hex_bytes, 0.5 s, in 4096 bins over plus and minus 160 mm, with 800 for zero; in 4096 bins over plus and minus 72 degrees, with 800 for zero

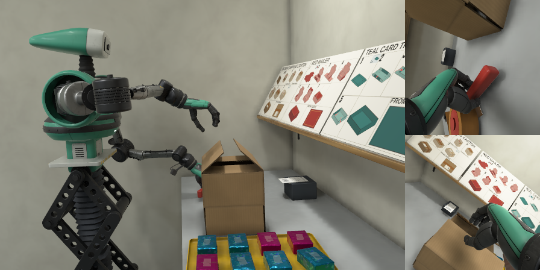R 14 145 1285, 33 93 15, 92 -35 18, 34, tips 15 22 125, 21 71 125, 4 71 125, -12 72 121, -28 74 109. L 4 474 1536, 23 90 38, -85 0 52, 20, tips 16 -27 125, 20 -62 126, 4 -61 126, -13 -60 123, -27 -57 109. Base. Camera 503, -1 14 99, 100 6 0

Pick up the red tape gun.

800800800800800800A568008008008008008008008008008008008008008008007E37FE7D580080080090C7F38A37F88027407F77FF74A7F67FF7707FF803713800800800800
